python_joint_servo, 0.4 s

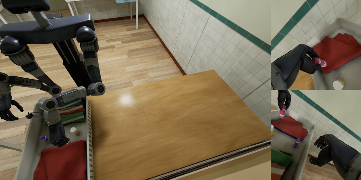R joints -21 14 73 138 29 -107 -31, 360 -313 1032, 25 9 -97, 97 -8 24, 50, tips 15 14 124, 21 79 125, 4 79 125, -12 79 122, -28 81 109. L joints -7 55 -39 75 9 -90 41, 586 -37 1013, 0 0 -100, -100 5 0, 21, tips 15 -28 124, 22 -63 125, 4 -64 126, -13 -57 122, -28 -59 109. Torso joints 635. Base. Camera 872 332 1733, -58 14 -80, 25 97 -1
right.servo_j([-0.368, 0.238, 1.271, 2.407, 0.507, -1.874, -0.543])
right.gripper.move(0.050)
right.move_thumb(0.015, 0.014, 0.124)
right.move_index(0.021, 0.079, 0.125)
right.move_middle(0.004, 0.079, 0.125)
right.move_ring(-0.012, 0.079, 0.122)
right.move_little(-0.028, 0.081, 0.109)
left.servo_j([-0.130, 0.954, -0.682, 1.308, 0.153, -1.578, 0.716])
left.gripper.move(0.021)
left.move_thumb(0.015, -0.028, 0.124)
left.move_index(0.022, -0.063, 0.125)
left.move_middle(0.004, -0.064, 0.126)
left.move_ring(-0.013, -0.057, 0.122)
left.move_little(-0.028, -0.059, 0.109)
torso.move(0.635)
base.move(0.000, 0.000, 0.000)

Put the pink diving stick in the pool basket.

right.servo_j([-0.370, 0.236, 1.272, 2.406, 0.508, -1.873, -0.542])
left.servo_j([-0.258, 0.937, -0.721, 1.353, 0.109, -1.647, 0.836])
left.gripper.move(0.006)
left.move_thumb(0.016, -0.042, 0.121)
left.move_index(0.020, -0.055, 0.123)
left.move_middle(0.005, -0.058, 0.124)
left.move_ring(-0.013, -0.058, 0.122)
left.move_little(-0.028, -0.060, 0.109)
